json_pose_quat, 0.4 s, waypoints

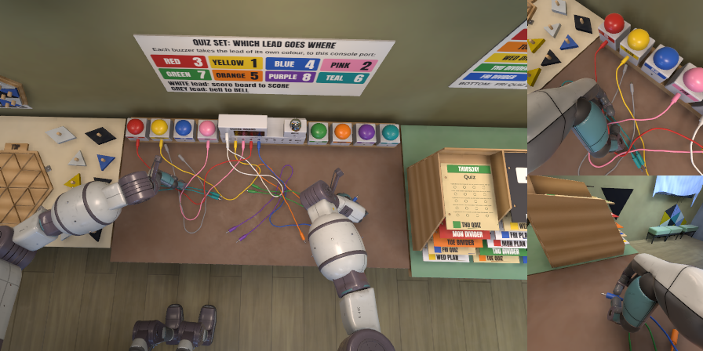R 633 -737 66, 32 -29 -90, -65 -76 1, 0, tips 25 42 133, 27 68 135, 9 55 80. L 689 -100 84, 1 -63 -78, -39 -72 58, 10, tips 24 -36 133, 26 -80 135, 9 -54 93. Base. Camera 469 -406 1236, 22 0 -98, 3 -100 1
{"right": {"position": [0.633, -0.737, 0.066], "rotation": [0.082, 0.916, -0.334, 0.205], "gripper": 0.000, "thumb": [0.025, 0.042, 0.133], "index": [0.027, 0.068, 0.135], "middle": [0.009, 0.055, 0.080]}, "left": {"position": [0.689, -0.100, 0.084], "rotation": [0.325, 0.925, -0.185, 0.069], "gripper": 0.010, "thumb": [0.024, -0.036, 0.133], "index": [0.026, -0.080, 0.135], "middle": [0.009, -0.054, 0.093]}, "base": [0.000, 0.000, 0.000]}

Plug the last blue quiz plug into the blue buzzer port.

{"right": {"position": [0.633, -0.735, 0.068], "rotation": [0.081, 0.917, -0.334, 0.203], "thumb": [0.026, 0.045, 0.132], "index": [0.028, 0.065, 0.134], "middle": [0.009, 0.056, 0.079]}, "left": {"position": [0.689, -0.100, 0.083], "index": [0.026, -0.081, 0.135]}}
